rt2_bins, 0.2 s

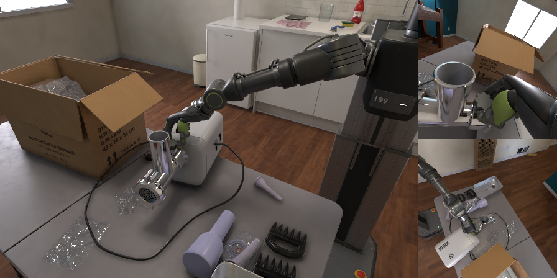R 478 -521 206, 34 -6 -94, -17 -99 0, 37, tips 14 24 113, 25 79 114, 6 75 114, -12 48 55, -26 46 51. Camera 996 -48 681, -69 -46 -56, -55 84 0

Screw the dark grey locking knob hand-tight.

0 128 128 128 128 128 128 143 123 121 129 129 131 128 128 131 128 128 128 128 128 128 128
